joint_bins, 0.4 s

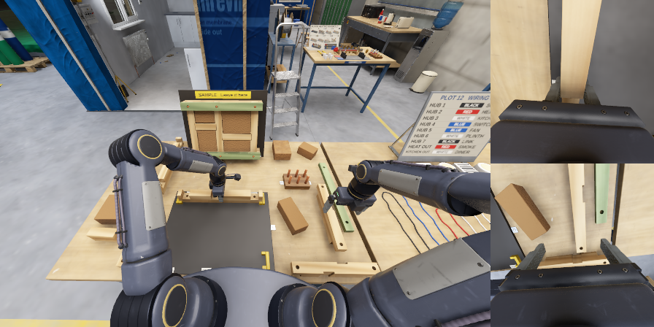R joints 17 14 0 113 -25 50 -1, 380 -340 193, 0 0 -100, 0 -100 0, 110. L joints 3 54 10 94 -43 43 -50, 503 154 48, 0 -1 -100, -100 -5 0, 38. Torso joints 586. Base. Head 4 47. Camera 53 5 780, 68 5 -73, 7 -100 0

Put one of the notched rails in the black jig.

128 128 128 128 128 128 128 255 128 128 128 128 128 128 128 118 128 128 128 128 128 128
